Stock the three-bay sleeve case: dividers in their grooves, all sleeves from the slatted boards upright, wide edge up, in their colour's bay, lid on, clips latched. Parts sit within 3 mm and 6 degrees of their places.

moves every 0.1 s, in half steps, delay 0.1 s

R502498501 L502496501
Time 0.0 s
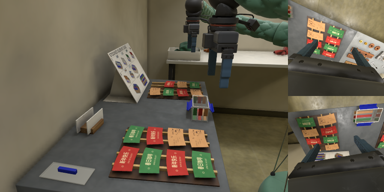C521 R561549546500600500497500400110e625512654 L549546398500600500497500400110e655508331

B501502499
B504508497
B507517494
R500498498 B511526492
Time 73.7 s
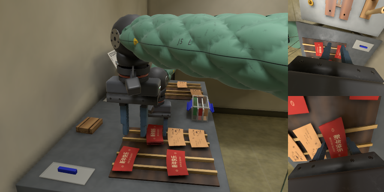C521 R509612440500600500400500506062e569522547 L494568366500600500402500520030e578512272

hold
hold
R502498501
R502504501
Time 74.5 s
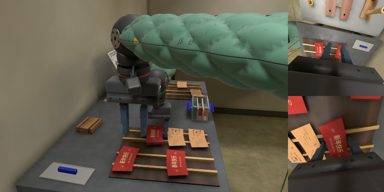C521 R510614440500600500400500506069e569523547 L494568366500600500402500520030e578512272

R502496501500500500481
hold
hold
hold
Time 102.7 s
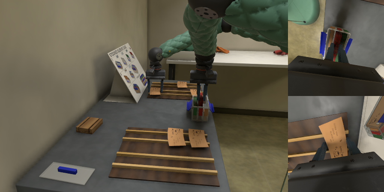C521 R516614568500600500400500507062e629515609 L564597488500600500402500519014e538490376

R504492499 L501504498
R509476504e497492497
R519460512
R541464531500502500500
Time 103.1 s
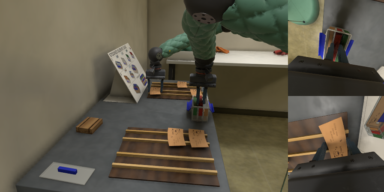C521 R517611569500600500400500507062e631513610 L564599488500600500402500519014e538492376

R566480549500504500500
R580490562500504500500e576530540
R582488562500504500500e580540539
R582488562 L501498498
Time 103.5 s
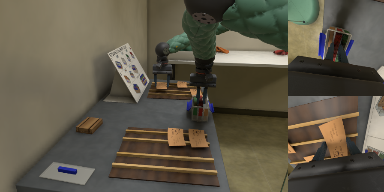C521 R528608578500600500400500509062e644515616 L564599489500600500402500519014e538492376

R579488560500504500500
R582488562500504500500
R579488560501504498500
R579488560501504498500
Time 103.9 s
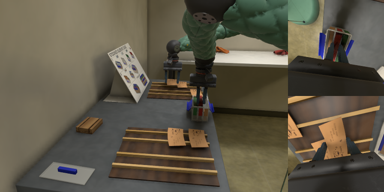C521 R545606591499600500401499511062e665521623 L564599488500600500402500519014e538492376

R574490555
R554500542500502500500
R535510524
R517512508
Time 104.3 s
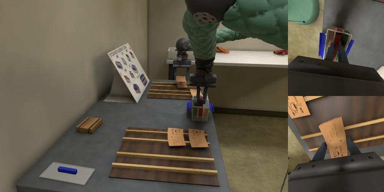C521 R561605603500600500401500514062e684527626 L564599488500600500402500519014e538492376

R507506502
hold
hold
R501496498
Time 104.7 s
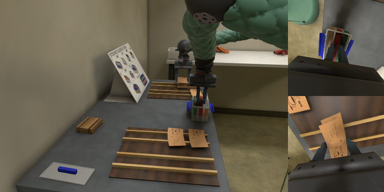C521 R562607604500600500401500514062e685528626 L564599488500600500402500519014e537492376

hold
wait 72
R501498496 L501498498500500502510
R499506490500502500500e479490497 L501498498500500502508
R496514485 Le498504509
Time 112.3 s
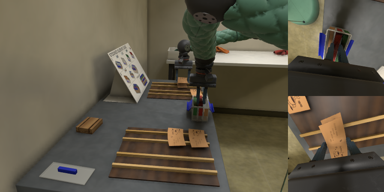C521 R562608603500600500401500514062e684527626 L564599488500600500402500519014e538492376

R497518486 L501496498
R500518492
R503512495
R501502498500500500510
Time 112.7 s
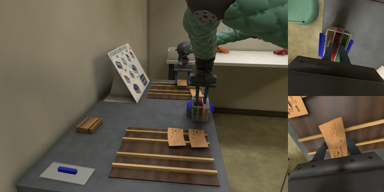C521 R561612601500600500401500515062e682527626 L564599488500600500402500519022e538491376

R501496498500500500507
hold
hold
L501494498
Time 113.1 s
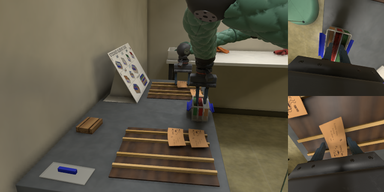C521 R561612601500600500401500515069e682527626 L564599488500600500402500519022e538491376

L499472496500500498500
L489450490501498496508
R501502498 L460448471499498488500e498506453
R501508498 L430460452497498480500e493526434
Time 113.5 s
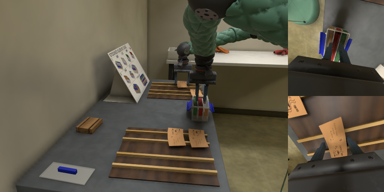C521 R561612601500600500401500515069e682527626 L563594488501600500402501519022e538490373

L412468440497498474500e491542426
R500500498500500500481 L412472440497498474500e492546436
L412470440495498474500e493542448
L413468442496498476500e494538460
